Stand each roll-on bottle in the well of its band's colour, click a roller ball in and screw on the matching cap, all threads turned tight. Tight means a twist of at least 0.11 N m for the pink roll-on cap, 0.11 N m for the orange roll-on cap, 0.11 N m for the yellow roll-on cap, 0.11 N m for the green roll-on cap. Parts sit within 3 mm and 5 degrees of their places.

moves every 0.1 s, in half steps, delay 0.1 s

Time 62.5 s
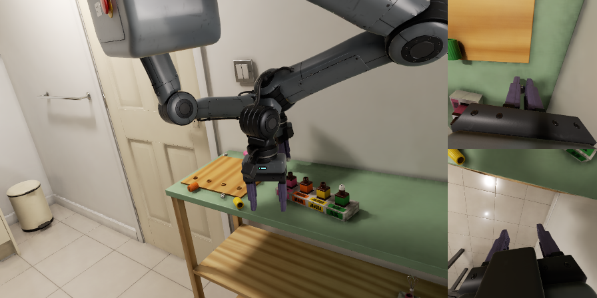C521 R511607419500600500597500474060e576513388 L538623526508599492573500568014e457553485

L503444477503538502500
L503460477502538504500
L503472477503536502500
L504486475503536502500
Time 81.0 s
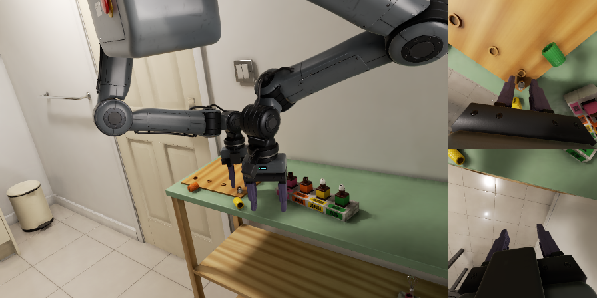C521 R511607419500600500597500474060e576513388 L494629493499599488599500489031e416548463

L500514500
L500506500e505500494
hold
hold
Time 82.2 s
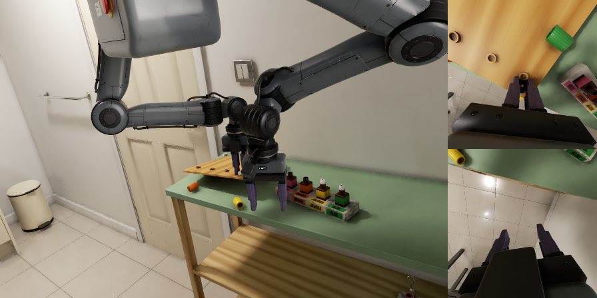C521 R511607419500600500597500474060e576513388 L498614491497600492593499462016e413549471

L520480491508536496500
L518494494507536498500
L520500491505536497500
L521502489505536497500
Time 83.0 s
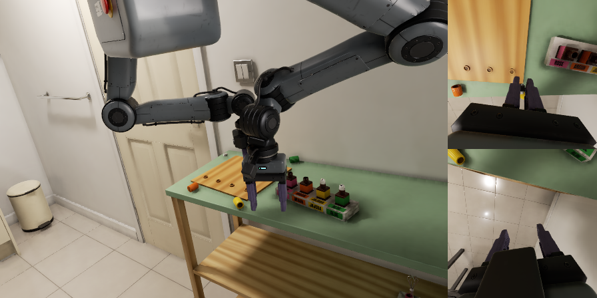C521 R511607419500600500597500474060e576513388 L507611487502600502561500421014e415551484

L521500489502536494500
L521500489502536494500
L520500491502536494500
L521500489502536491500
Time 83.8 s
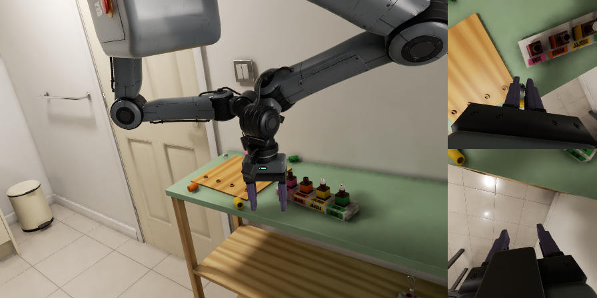C521 R511607419500600500597500474060e576513388 L517611482518598503512501401014e419551496

L527498488501514473500e490482577
L528498487500508467500e500474600
L529496490501506463500e506470602
L526496493501504463500
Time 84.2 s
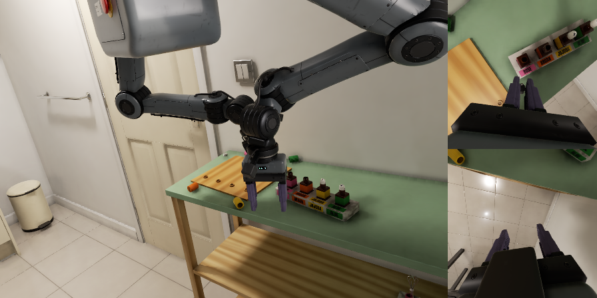C521 R511607419500600500597500474060e576513388 L523611480538593502504500400014e419548510

L526496490500504462500
L527494488500504462500
L526494490501504463500
L526494490501504463500
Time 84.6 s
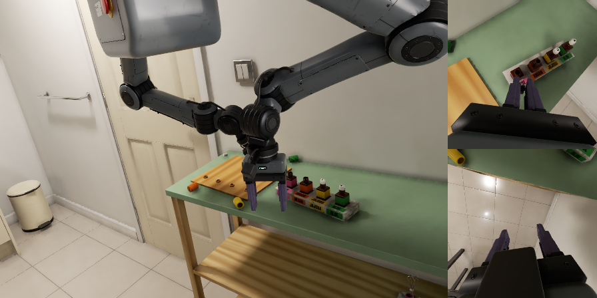C521 R511607419500600500597500474060e576513388 L529610477565576500500500400014e420543522

L526492490500502462500
L526492487500502462500
L524492486500504462500
L526492487500504462500
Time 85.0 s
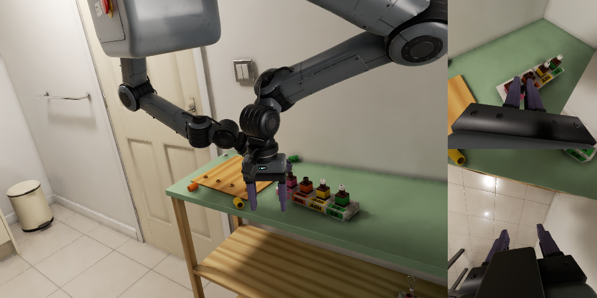C521 R511607419500600500597500474060e576513388 L534608475582557499498500400014e419544520

L524492489499504463500
L523490487499504463500
L523490487499504463500
L523490487497504462500
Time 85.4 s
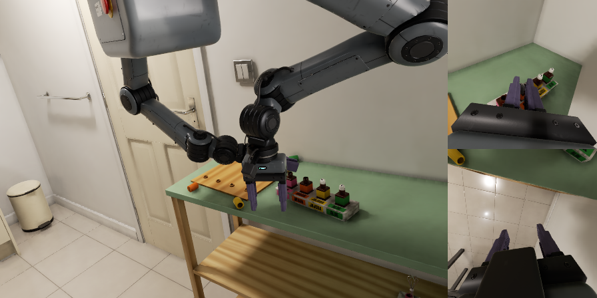C521 R511607419500600500597500474060e576513388 L540606472595532496495500400014e421546515

L521494489497504462500
L519506489499504466500
L515518491498504473500
L509516495500502484500
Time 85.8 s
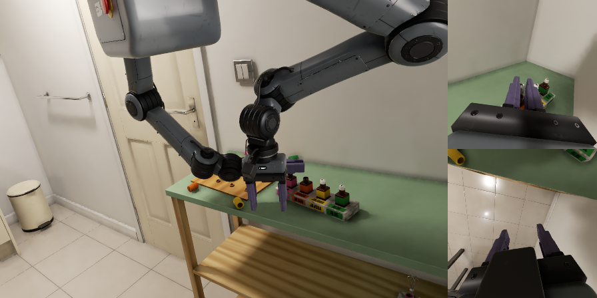C521 R511607419500600500597500474060e576513388 L544607470600506492492500400014e427550508

hold
L500500500500500500500
hold
L500500500
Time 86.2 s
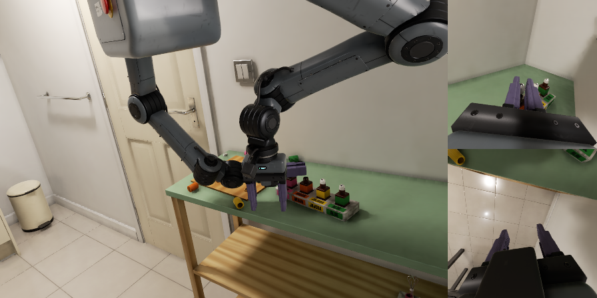C521 R511607419500600500597500474060e576513388 L545608469600501491491500400014e430552503

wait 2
L500506500
L499514502
L500516500
L500514500
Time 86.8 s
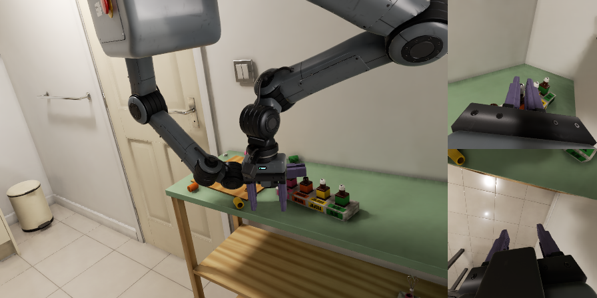C521 R511607419500600500597500474060e576513388 L545609469600501491491500400014e430552503

L500514500
L500518500
L499520502
L496522502
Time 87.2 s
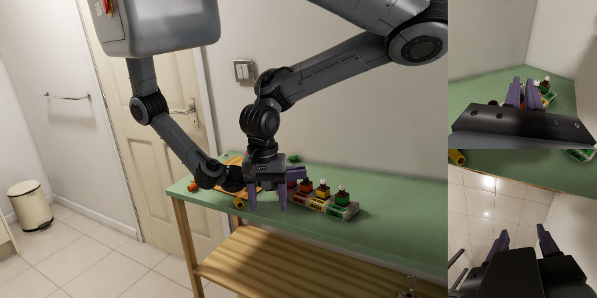C521 R511607419500600500597500474060e576513388 L545611469600499491491500400014e432553500

L496522502
hold
hold
hold
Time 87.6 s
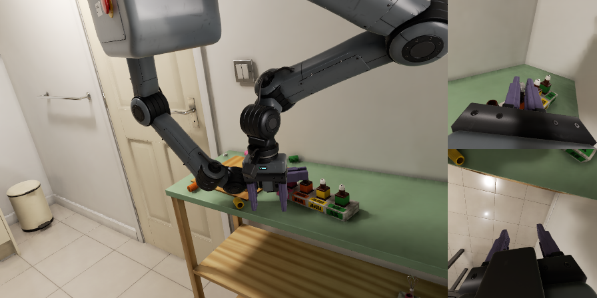C521 R511607419500600500597500474060e576513388 L546612469600499491491500400014e433553499

L492508501
L494502501
L496496499
L498492499
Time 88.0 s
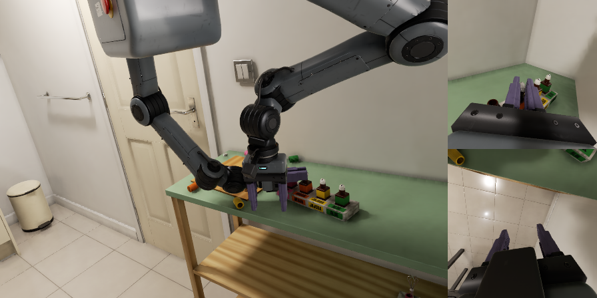C521 R511607419500600500597500474060e576513388 L545612469600501492492500400014e432553500

L500494500
hold
hold
L500502500
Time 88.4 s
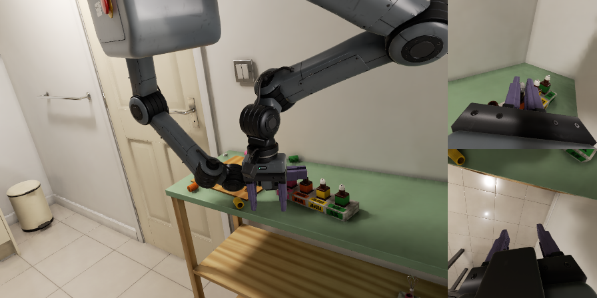C521 R511607419500600500597500474060e576513388 L545611469600501491491500400014e431553502

L500506500
L500506500
L502506501
hold
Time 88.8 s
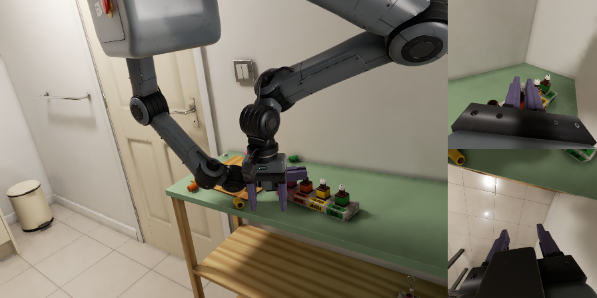C521 R511607419500600500597500474060e576513388 L545612469600501492492500400014e432553501

hold
hold
L498500499
L498494499
L500486500
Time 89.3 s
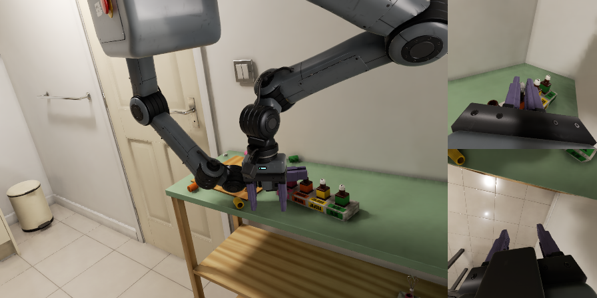C521 R511607419500600500597500474060e576513388 L545612469600501492492500400014e432553501

L502486501
hold
L500504500
L500510500
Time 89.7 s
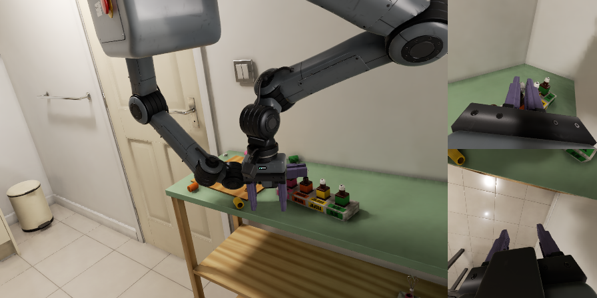C521 R511607419500600500597500474060e576513388 L545609469600501491491500400014e431552503

L500512500
L500512500
L500514500
L500514500
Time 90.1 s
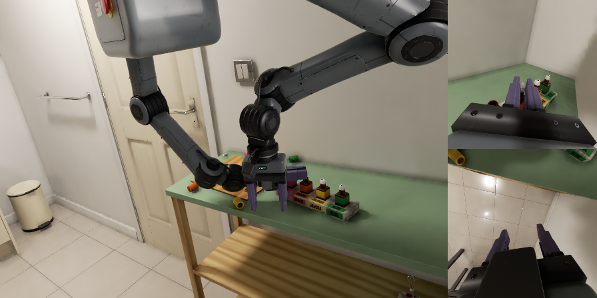C521 R511607419500600500597500474060e576513388 L545612469600501491491500400014e432553501

L497518500
L496518499
L493518499
hold
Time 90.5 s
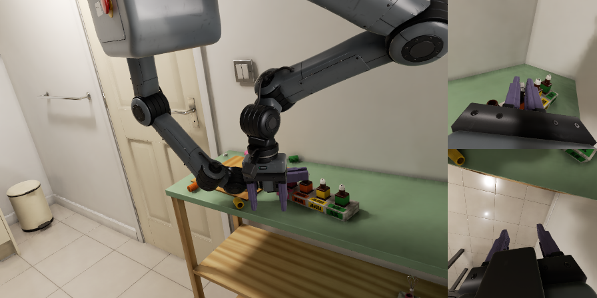C521 R511607419500600500597500474060e576513388 L546612469600499492492500400014e433553499

hold
L494510501
L494504501
L494498501
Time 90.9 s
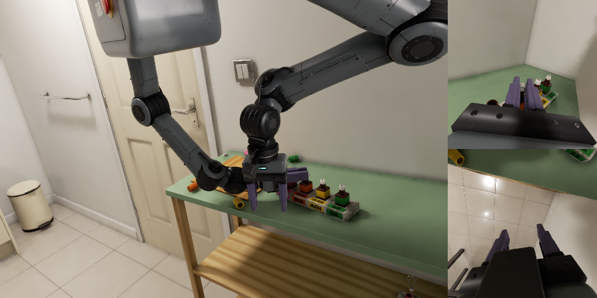C521 R511607419500600500597500474060e576513388 L546612469600500492492500400014e433553499

L496492499
hold
hold
hold
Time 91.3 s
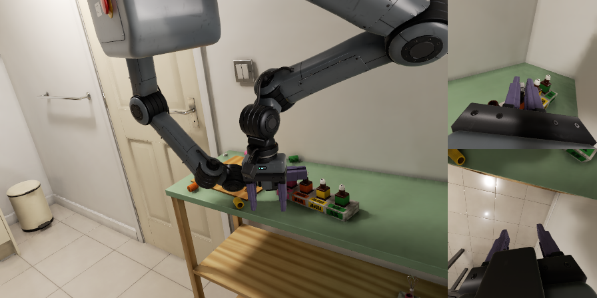C521 R511607419500600500597500474060e576513388 L545611469600501491491500400014e432553501

hold
L500502500
L500506500
L500506500
L502506501
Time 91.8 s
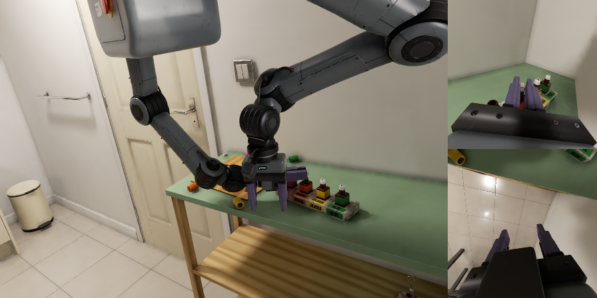C521 R511607419500600500597500474060e576513388 L545612469600501491491500400014e432553501

hold
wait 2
L499508502500500503513
hold
hold
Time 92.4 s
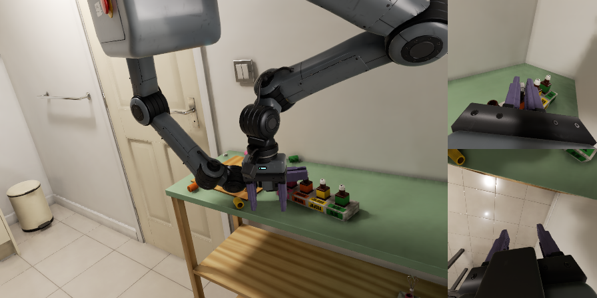C521 R511607419500600500597500474060e576513388 L545612469600501492492500400014e432553501

hold
L500502500
hold
hold
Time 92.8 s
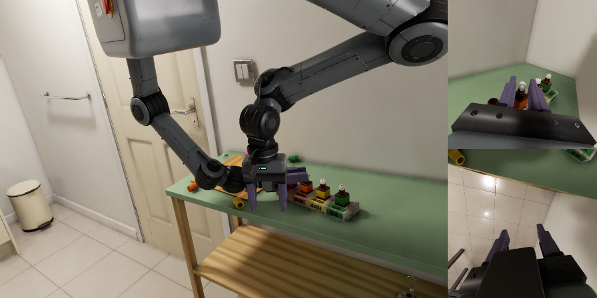C521 R511607419500600500597500474060e576513388 L545613470600501492492500400027e432553501

hold
L500496500
L500488500
L500482500
L498478499
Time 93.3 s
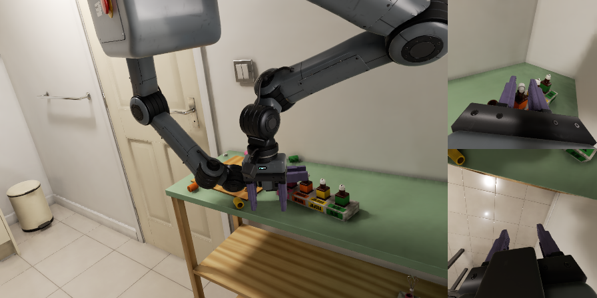C521 R511607419500600500597500474060e576513388 L545611470600502492492500400027e432553502

L498482499
L500488500
hold
hold
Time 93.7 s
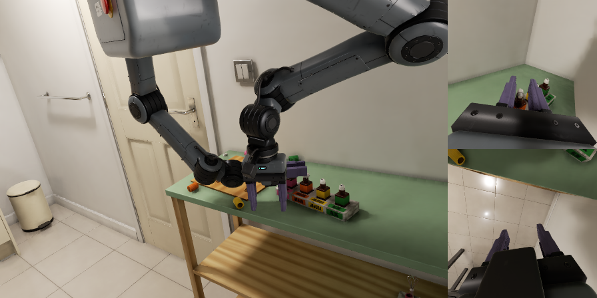C521 R511607419500600500597500474060e576513388 L545608469600502492492500400027e430552504

L500500500500500500473
hold
hold
hold
hold
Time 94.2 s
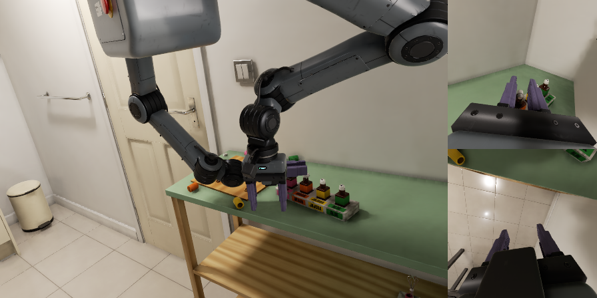C521 R511607419500600500597500474060e576513388 L545607469600502492492500400018e430552504

hold
hold
L500502500
L500506500
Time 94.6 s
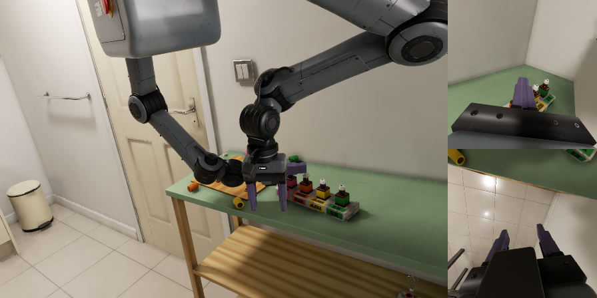C521 R511607419500600500597500474060e576513388 L545607469600502492492500400000e430552504

L500510500
L500512500
L500512500
L499516502500500500500
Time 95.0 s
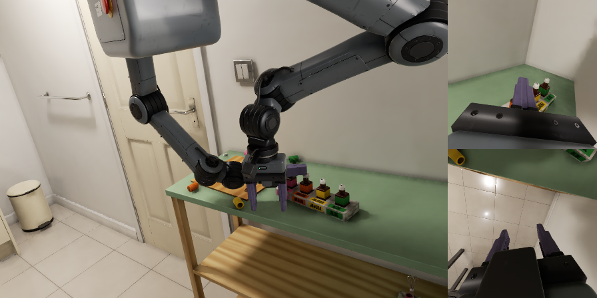C521 R511607419500600500597500474060e576513388 L546609469600500492492500400000e431552502

L497518500
hold
L494520501
hold
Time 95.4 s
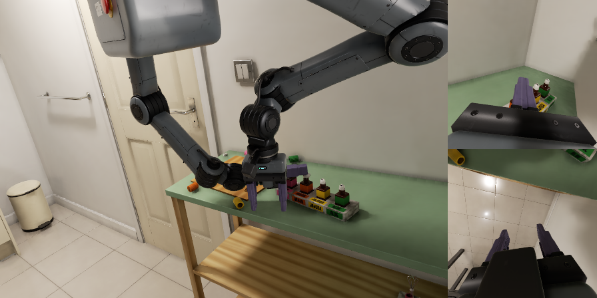C521 R511607419500600500597500474060e576513388 L546609469600498492492500400000e432553501

hold
L494512501
L494504501
L496496499
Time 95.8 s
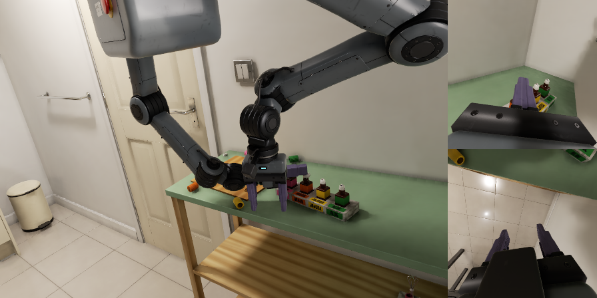C521 R511607419500600500597500474060e576513388 L546609469600499492492500400000e432553501

L497492500501500506527
L500492500
hold
hold
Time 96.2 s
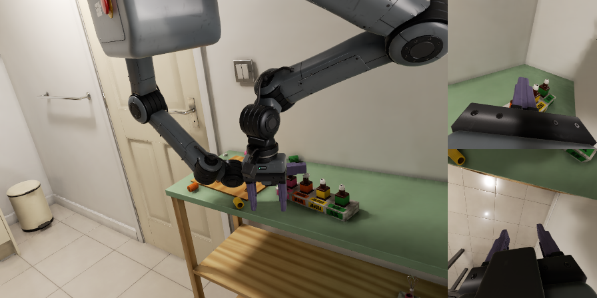C521 R511607419500600500597500474060e576513388 L545607470600502492492500400000e430552504

L500500500
hold
hold
hold
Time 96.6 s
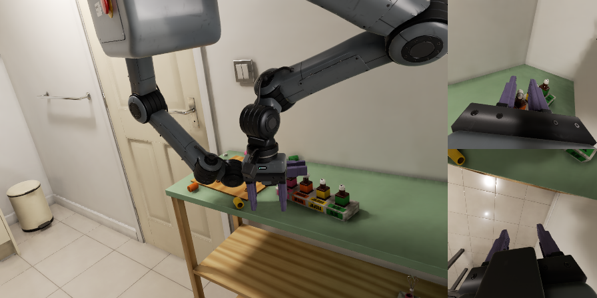C521 R511607419500600500597500474060e576513388 L545607469600502492492500400027e430552504

hold
L500504500
L500508500
L500512500
L500516500
L500514500
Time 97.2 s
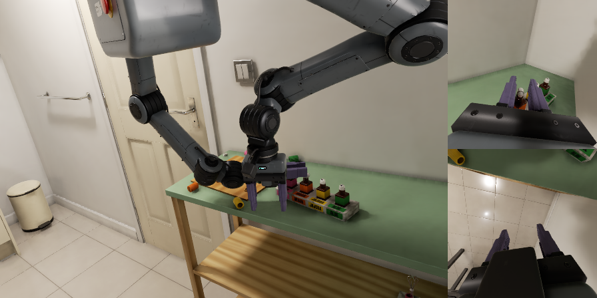C521 R511607419500600500597500474060e576513388 L545609469600502492492500400027e431552503

L500510500
hold
L500502500
L500502500500500500473
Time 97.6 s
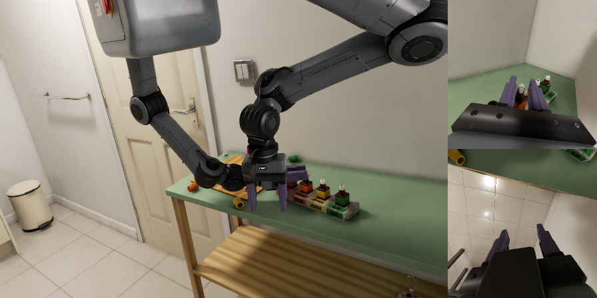C521 R511607419500600500597500474060e576513388 L545611469600502492492500400027e432553502

L500500500
hold
hold
hold
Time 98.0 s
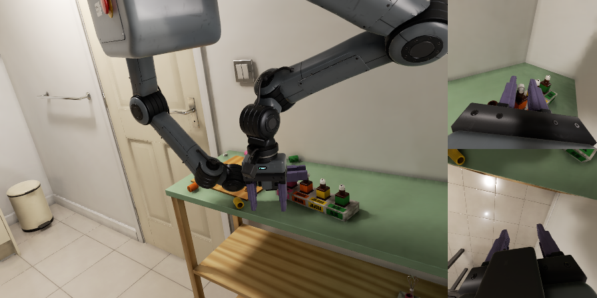C521 R511607419500600500597500474060e576513388 L545611469600502492492500400019e432553502

hold
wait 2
L500504500
L500508500
L500508500500500500500
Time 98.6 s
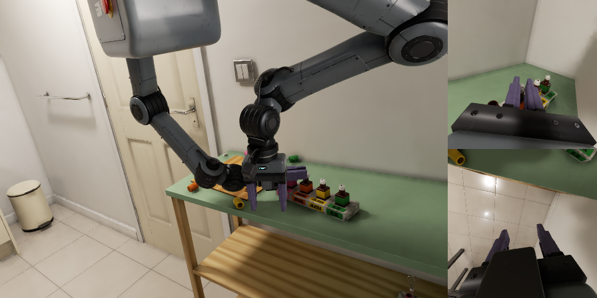C521 R511607419500600500597500474060e576513388 L545611469600501492492500400014e432553501

hold
hold
L499504502
L499498502
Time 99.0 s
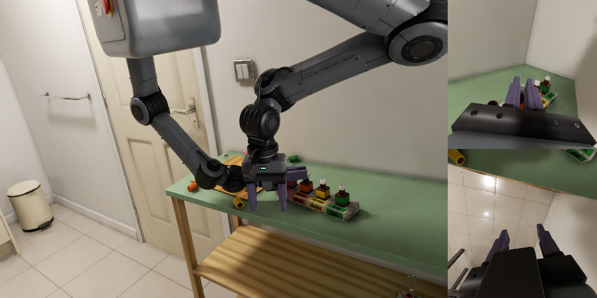C521 R511607419500600500597500474060e576513388 L545611469600500492492500400014e432553501

L500496500
L500492500
hold
hold
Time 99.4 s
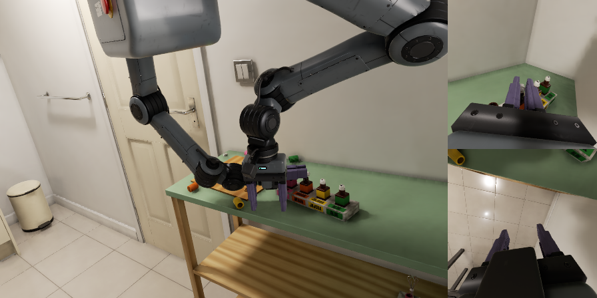C521 R511607419500600500597500474060e576513388 L545610470600501492492500400014e431552502

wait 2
L500502500
L500506500
L500508500
hold
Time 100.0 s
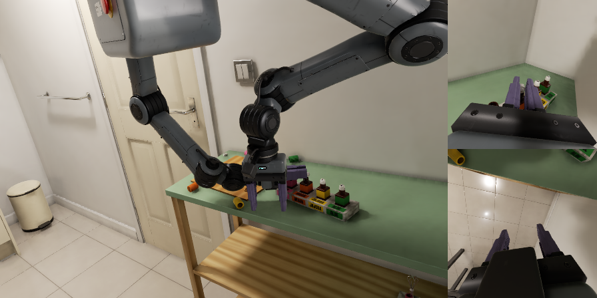C521 R511607419500600500597500474060e576513388 L545611470600501492492500400014e431552502

L500502500
hold
hold
hold
L500500500500500500513
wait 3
